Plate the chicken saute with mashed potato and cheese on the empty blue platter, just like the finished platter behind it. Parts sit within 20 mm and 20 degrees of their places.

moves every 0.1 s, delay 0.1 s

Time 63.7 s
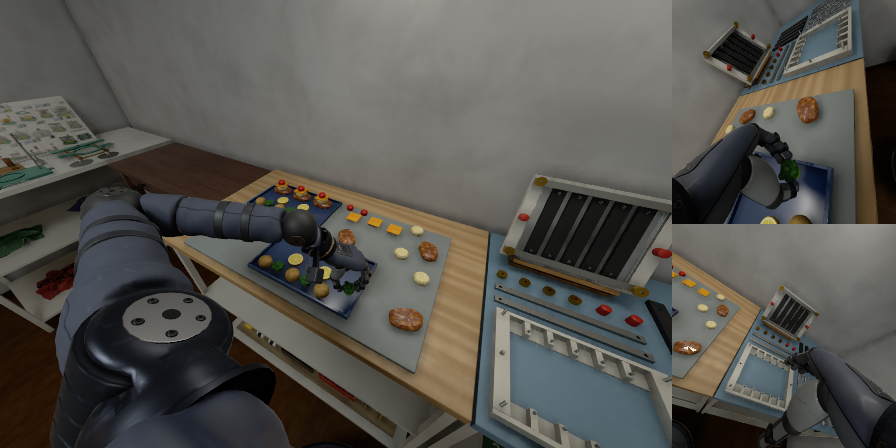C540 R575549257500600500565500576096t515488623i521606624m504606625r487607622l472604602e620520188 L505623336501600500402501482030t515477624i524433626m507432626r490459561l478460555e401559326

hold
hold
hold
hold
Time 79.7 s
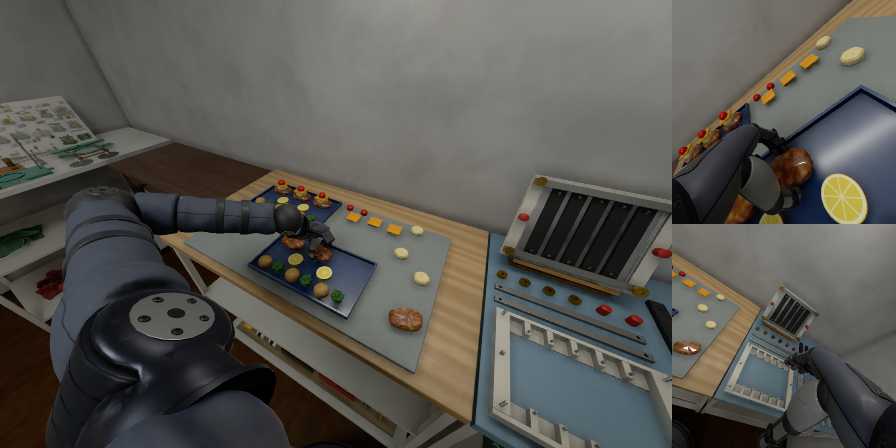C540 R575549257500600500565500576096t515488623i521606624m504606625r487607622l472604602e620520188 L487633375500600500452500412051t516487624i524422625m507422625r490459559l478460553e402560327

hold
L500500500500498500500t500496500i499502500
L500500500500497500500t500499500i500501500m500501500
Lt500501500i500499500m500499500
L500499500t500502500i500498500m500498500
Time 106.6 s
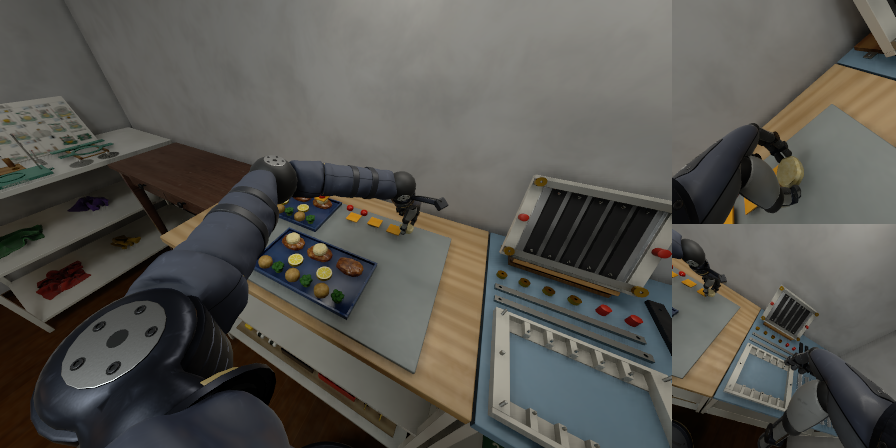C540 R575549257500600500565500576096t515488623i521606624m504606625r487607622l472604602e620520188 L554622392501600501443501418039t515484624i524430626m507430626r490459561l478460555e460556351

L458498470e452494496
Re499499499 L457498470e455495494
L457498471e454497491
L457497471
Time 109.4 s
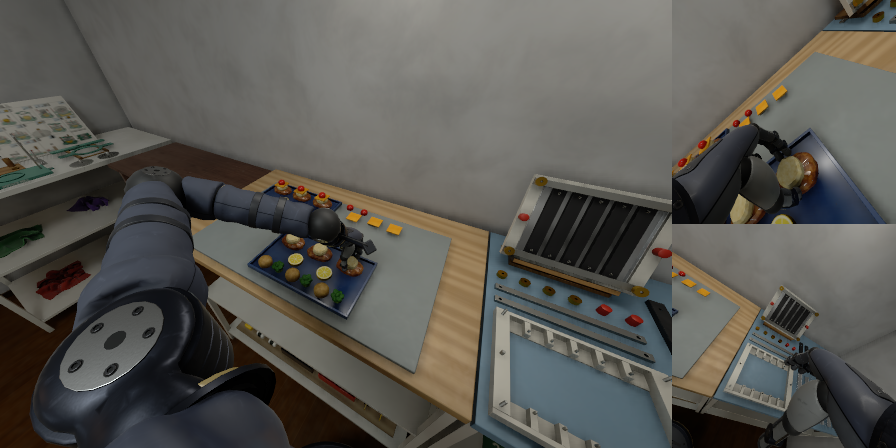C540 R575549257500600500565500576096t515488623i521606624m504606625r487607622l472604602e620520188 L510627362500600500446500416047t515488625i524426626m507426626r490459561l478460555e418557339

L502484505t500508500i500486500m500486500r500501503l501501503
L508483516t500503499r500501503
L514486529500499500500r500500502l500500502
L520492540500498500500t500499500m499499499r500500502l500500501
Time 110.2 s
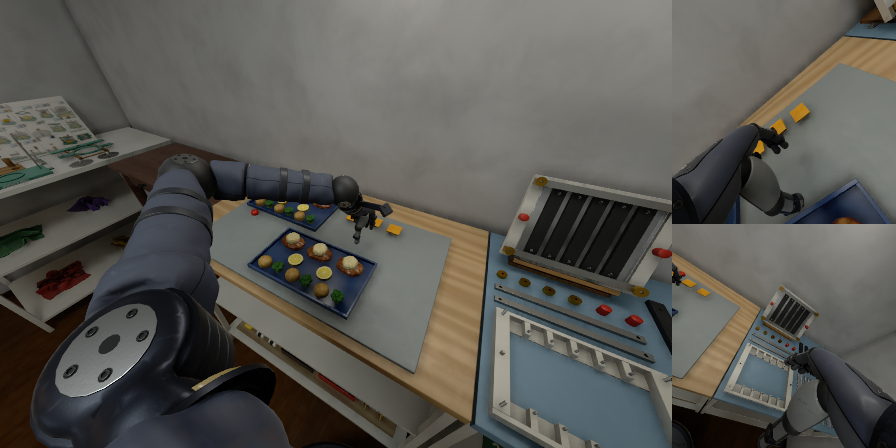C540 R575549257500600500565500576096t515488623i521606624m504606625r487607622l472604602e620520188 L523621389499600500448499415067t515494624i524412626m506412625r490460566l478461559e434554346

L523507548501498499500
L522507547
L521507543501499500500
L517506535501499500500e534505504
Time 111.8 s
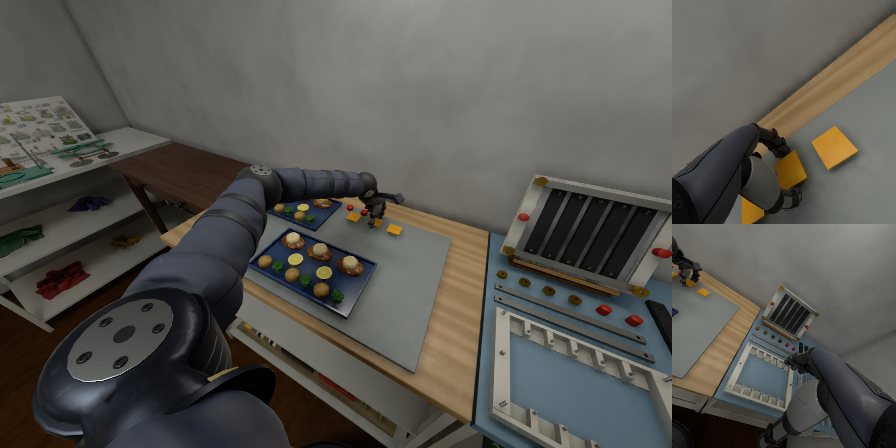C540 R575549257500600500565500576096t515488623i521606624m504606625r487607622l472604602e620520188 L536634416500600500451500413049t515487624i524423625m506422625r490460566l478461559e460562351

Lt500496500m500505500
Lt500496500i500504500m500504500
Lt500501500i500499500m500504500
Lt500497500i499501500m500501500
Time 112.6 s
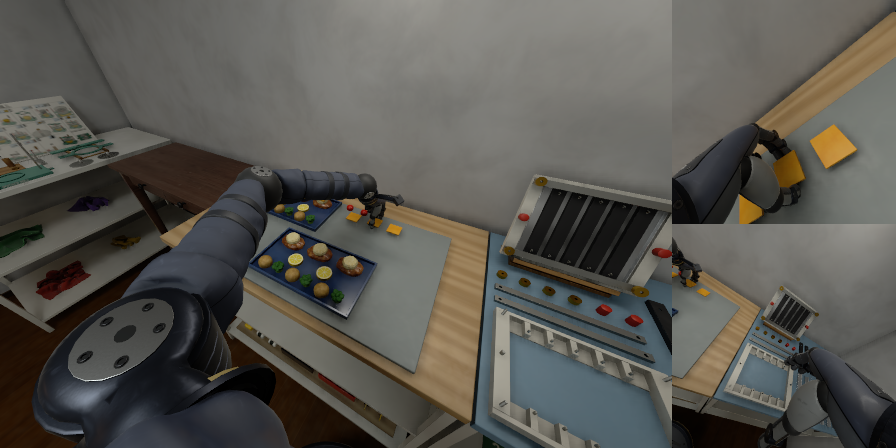C540 R575549257500600500565500576096t515488623i521606624m504606625r487607622l472604602e620520188 L536634416500600500451500413043t515483624i524426625m506425626r490460563l479461557e460563351

L500493500r500499498l500499498
L498485499
L491479493
L482477485
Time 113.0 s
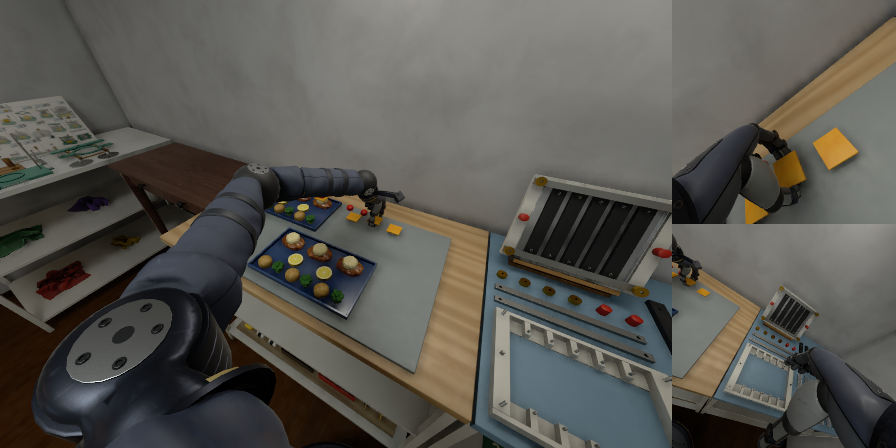C540 R575549257500600500565500576096t515488623i521606624m504606625r487607622l472604602e620520188 L534629415500600501451500413043t515484625i524427626m506426625r490459561l479460555e456560351

Re500500500 L472479477e460484496
L465484471e452487492
L462490468e451493489
L461493467499500500500e453496486
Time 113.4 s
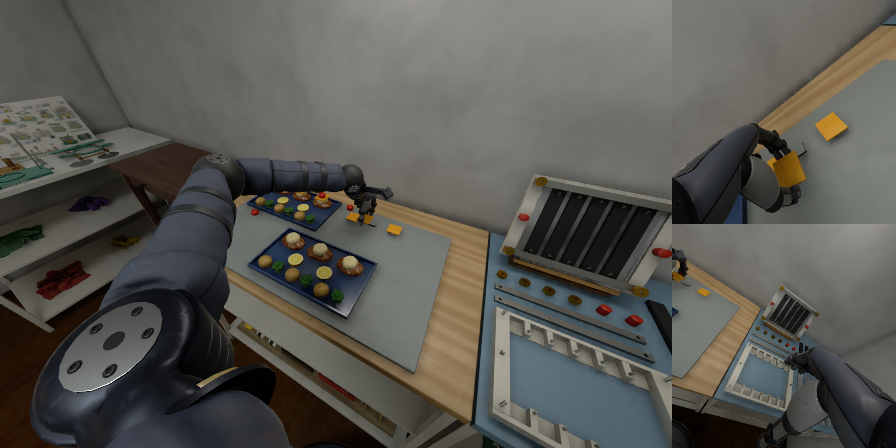C540 R575549257500600500565500576096t515488623i521606624m504606625r487607622l472604602e620520188 L521622404500600501451501413043t515484625i524427626m506426625r490459561l479460555e438555348

L461495467
L460495467
L461495467
L461495467
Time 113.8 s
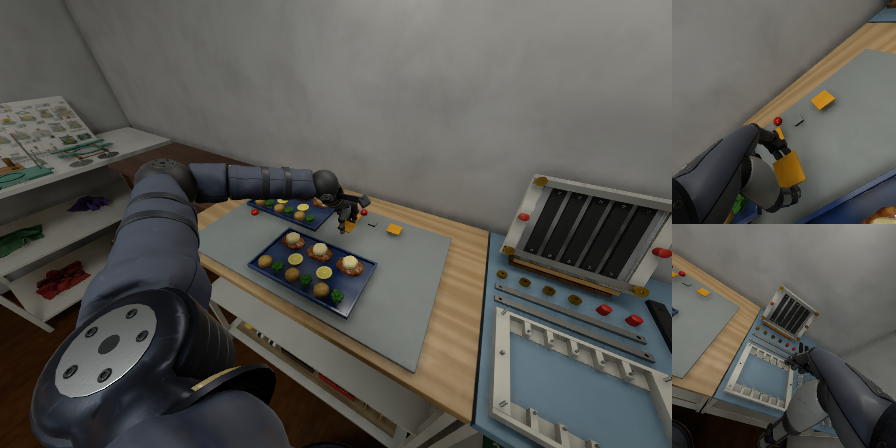C540 R575549257500600500565500576096t515488623i521606624m504606625r487607622l472604602e620520188 L504619389500600501451501413043t515484625i524427626m506426625r490459561l479460555e418555339

L462496468
L465498471
L472501477
L480504484
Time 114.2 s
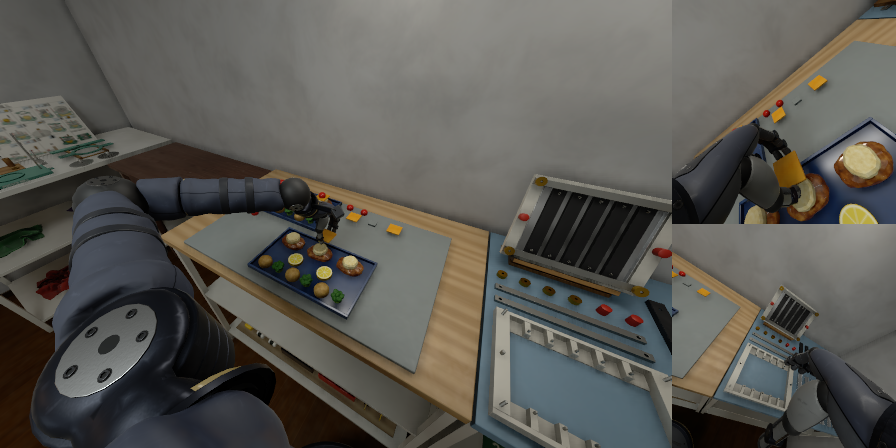C540 R575549257500600500565500576096t515488623i521606624m504606625r487607622l472604602e620520188 L490618377500600501451501413043t515484625i524427626m506426625r490459561l479460555e403558327

L490504492
L497502497
hold
L500500500
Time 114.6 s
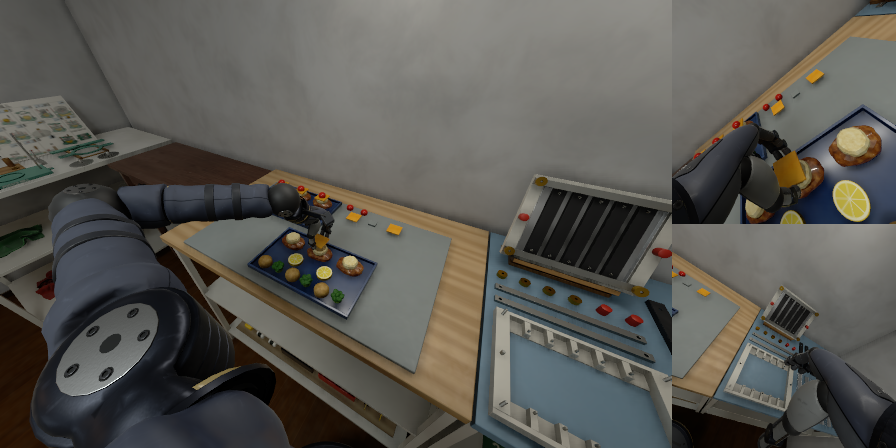C540 R575549257500600500565500576096t515488623i521606624m504606625r487607622l472604602e620520188 L487619375500600500451500413043t515484625i524427626m506426625r490459561l479460555e400558324

L500501500t501495500
L500509500
L500517500
L500516500
L500510500
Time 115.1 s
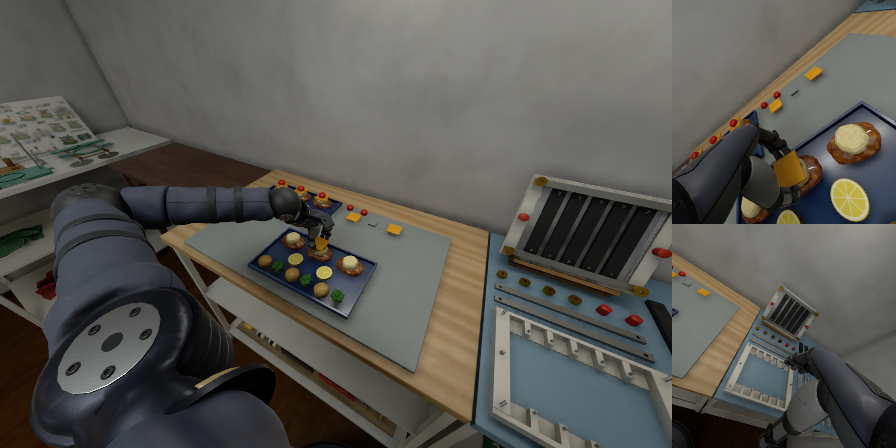C540 R575549257500600500565500576096t515488623i521606624m504606625r487607622l472604602e620520188 L487624375500600500451500413043t515484625i524427626m506426625r490459561l479460555e401558325

L500505500
hold
hold
hold
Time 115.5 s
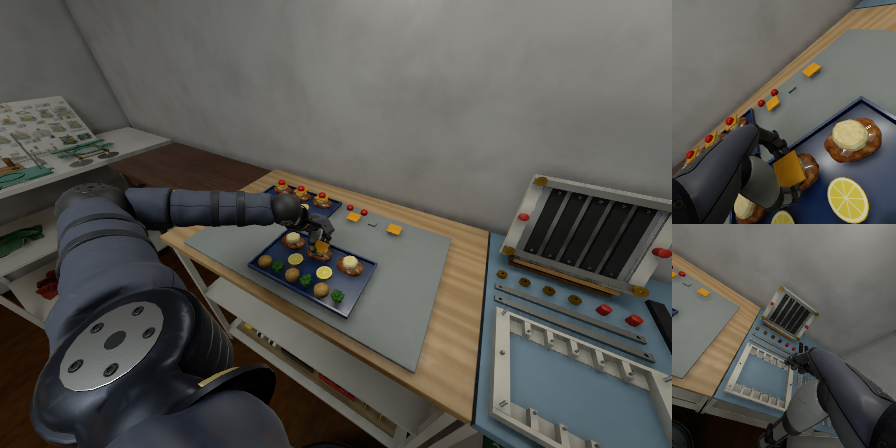C540 R575549257500600500565500576096t515488623i521606624m504606625r487607622l472604602e620520188 L487626375500600500451500413043t515484625i524427626m506426625r490459561l479460555e401558326

L500500500500501500500t500497500i500501500m500501500
L500500500500502500500t500499500i500500501m500500501
Lt500502500i500498500m500498500
L500499500t500503500i500497500m500497500
L500497500t500504500i500496500m500496500
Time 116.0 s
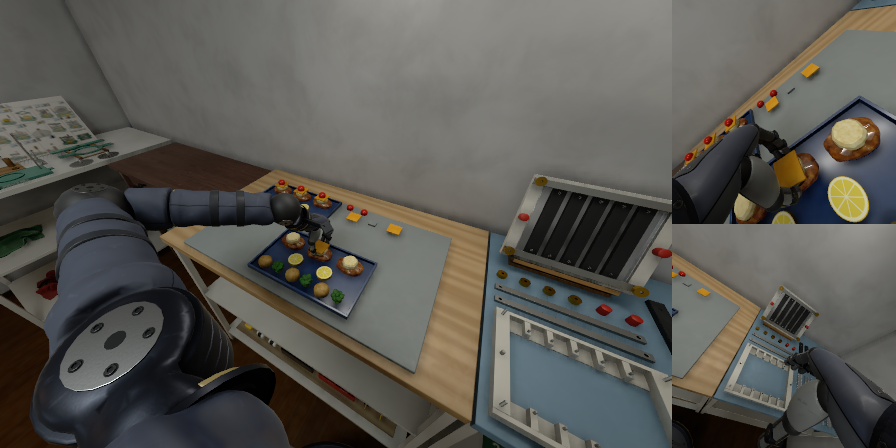C540 R575549257500600500565500576096t515488623i521606624m504606625r487607622l472604602e620520188 L487626375500600500449500414047t515486625i524425626m506424625r490459561l479460555e401558325

L500495500t500507500i500491500m500492500r500500501l500500501
L501489500t500507500i500489500m500490500r500500502l500501502
L505483502i500492499l500501503
L517483508r500500502
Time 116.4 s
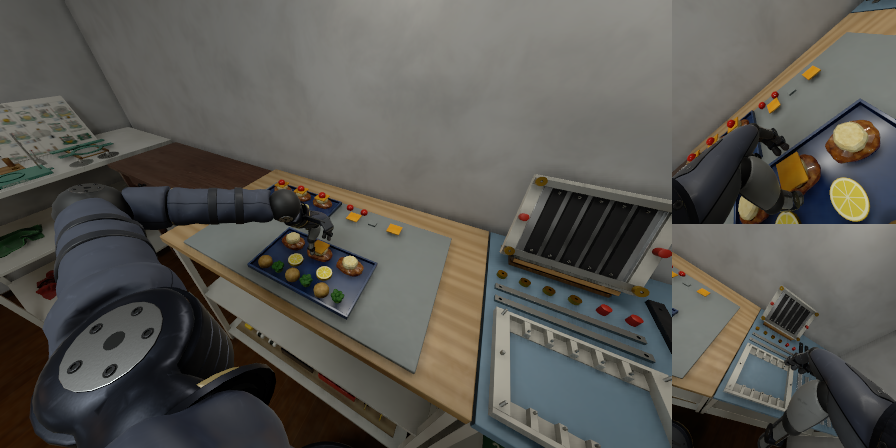C540 R575549257500600500565500576096t515488623i521606624m504606625r487607622l472604602e620520188 L488621375500600500449500414065t515493625i524413626m506414626r490459563l478461557e401558325

L530487514r500500502
Re500500501 L541494520r500500502l501500501e537491531
L547500522l501500501
L549503523r500501501
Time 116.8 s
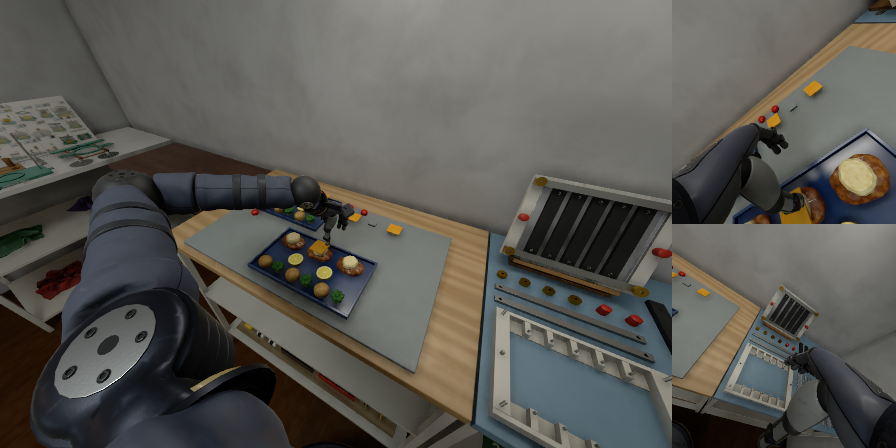C540 R575549257500600500565500576096t515488623i521606624m504606625r487607622l472604602e620520188 L504618383500600500449500414067t515494625i524413625m506413625r490459565l479461559e415555337

L549506522500499500500
L549507522
L549507522
L549507523e551500514
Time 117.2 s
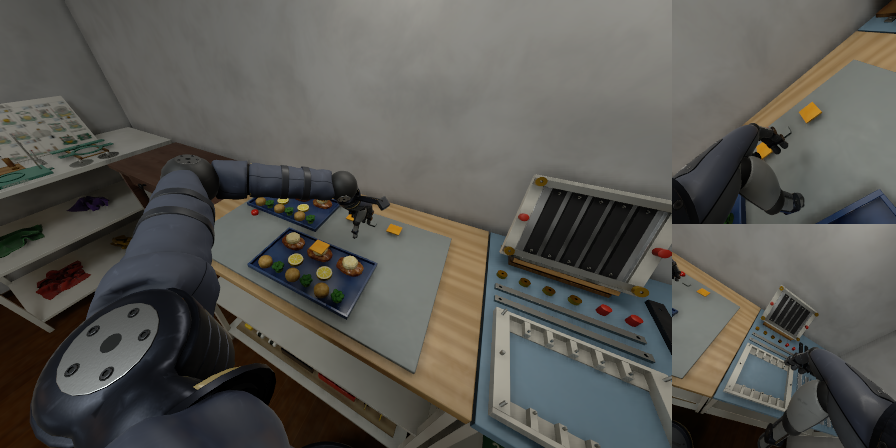C540 R575549257500600500565500576096t515488623i521606624m504606625r487607622l472604602e620520188 L525621393500600499450499413067t515494625i524412625m506413625r490460566l479461559e437555347

L548507523e553501511
L546506522501499500500e552504507
L543506520e550507504
L536505517e542507500
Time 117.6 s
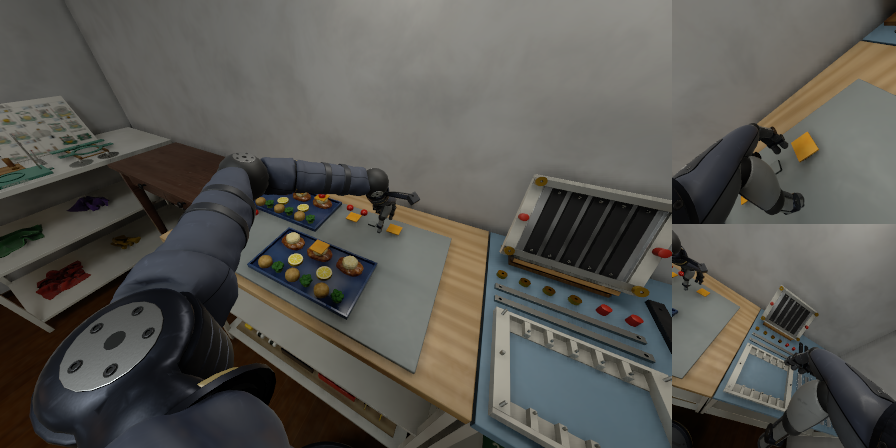C540 R575549257500600500565500576096t515488623i521606624m504606625r487607622l472604602e620520188 L544624402499600499451499413067t515494625i524412625m506413625r490460566l479461559e460556351

L526505512e532506499
L513502507
hold
hold
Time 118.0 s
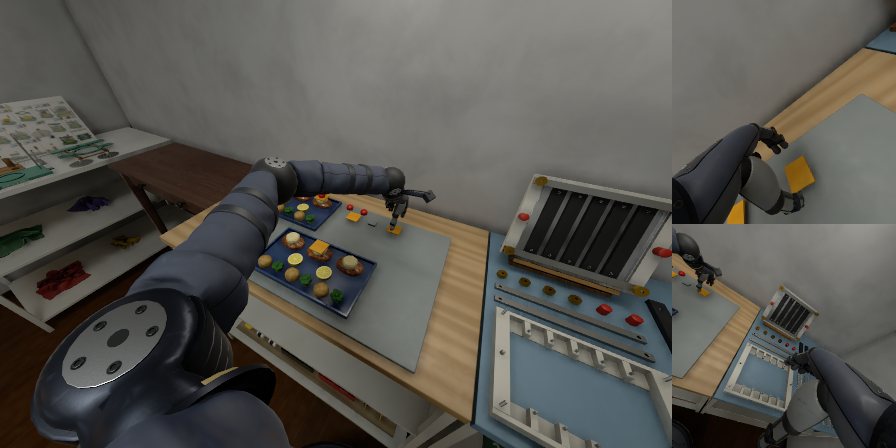C540 R575549257500600500565500576096t515488623i521606624m504606625r487607622l472604602e620520188 L552625406500600500451500413067t515494625i524412625m506413625r490460566l479461559e468558350

L499500500
L500502500t500498500i500505501m500504500
L500508500t500497500i500506501m500505500
L500515500i500505500m500505500
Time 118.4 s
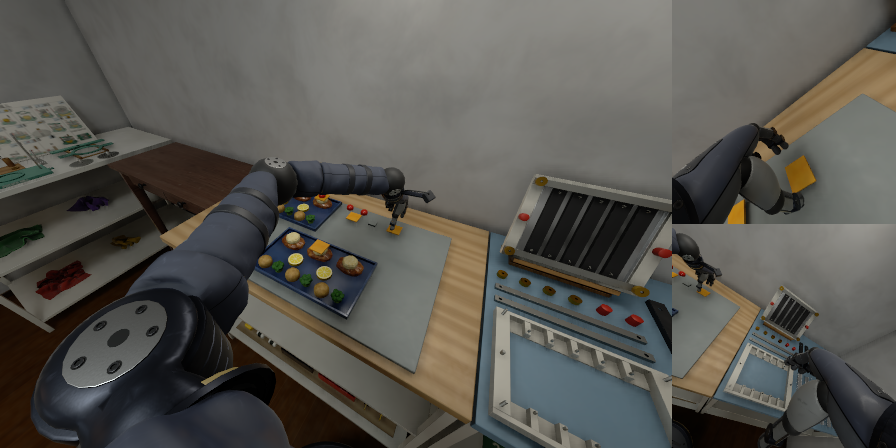C540 R575549257500600500565500576096t515488623i521606624m504606625r487607622l472604602e620520188 L552626406500600500451500413062t515493625i524416626m506416626r490460566l479461559e468558350

L500518500t500498500i500504500m500505500
L500517500t500497500i500504500m500505500
L500514500i500505500m500505500
L500509500t500497500i500506500m500505500
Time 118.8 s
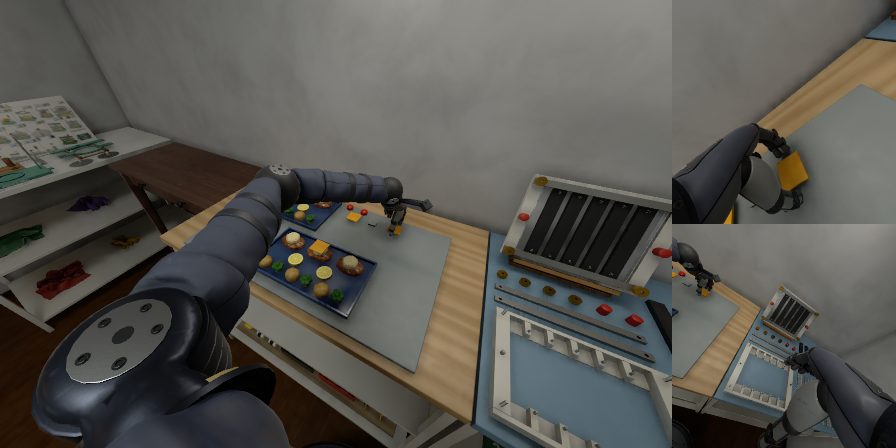C540 R575549257500600500565500576096t515488623i521606624m504606625r487607622l472604602e620520188 L552633406500600500451500413053t515490625i524422626m506422626r490460566l479461559e470562350

Lt500497500i500506500m500505500
Lt500496500i500506500m500505500
Lt500496500i500507500m500505500
Lt500500499i500507500m500506500
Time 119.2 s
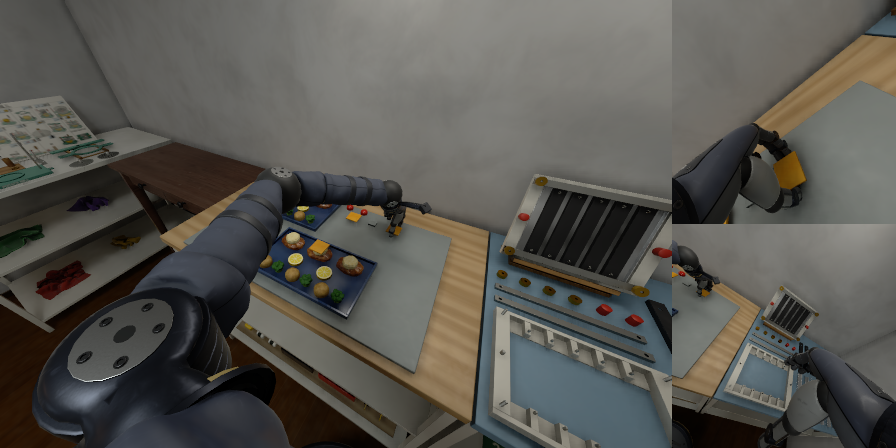C540 R575549257500600500565500576096t515488623i521606624m504606625r487607622l472604602e620520188 L552634406500600500451500413044t515487625i524429626m506428626r490460566l479461559e470563350

L500500500t500497499i499502499m500501499
Lt500493499i499502499m500501499r500499498l500500498
Lt500491500i499503499m500501499r500500497
Lr500500497l500500497
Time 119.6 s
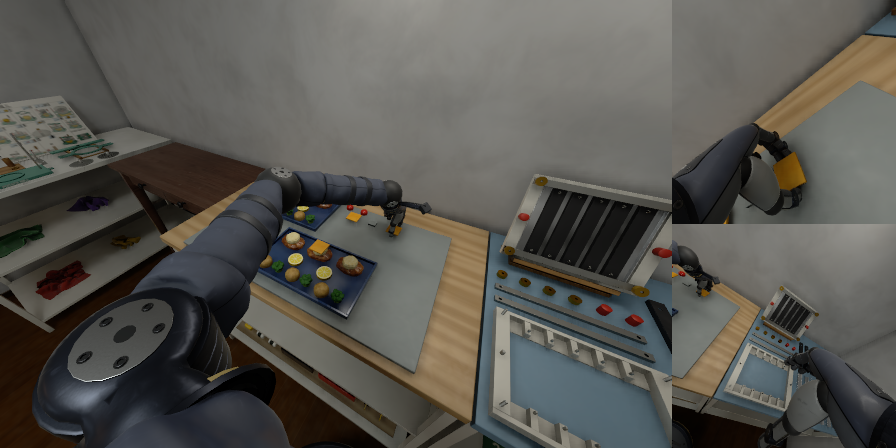C540 R575549257500600500565500576096t515488623i521606624m504606625r487607622l472604602e620520188 L552634406500600500451500413043t515487624i524430626m506429625r490460564l479461558e470563350

L500499500t501494500r500499497
L500493500
L499486498
L492480492
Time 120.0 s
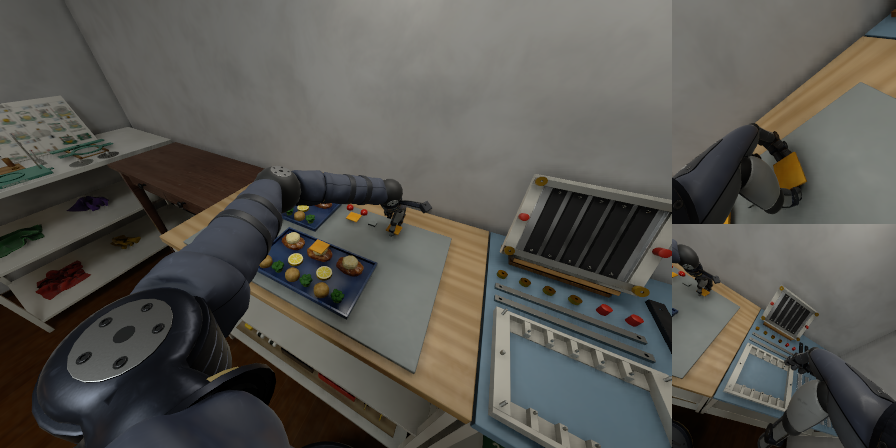C540 R575549257500600500565500576096t515488623i521606624m504606625r487607622l472604602e620520188 L551632405500600500451500413043t515487625i524430626m506429625r490459561l479461556e469561350

L485477485e476482503
L477478477
L471483470
L467489467
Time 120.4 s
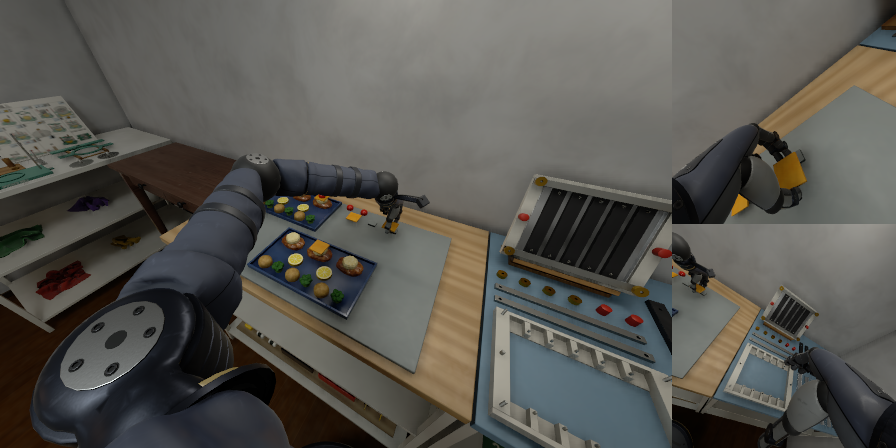C540 R575549257500600500565500576096t515488623i521606624m504606625r487607622l472604602e620520188 L543623396500600501451500413043t515487625i524430626m506429625r490459561l479461556e455555351

L466492466
L466494466e461496493
L466495465e462497491
L466495465e463499489
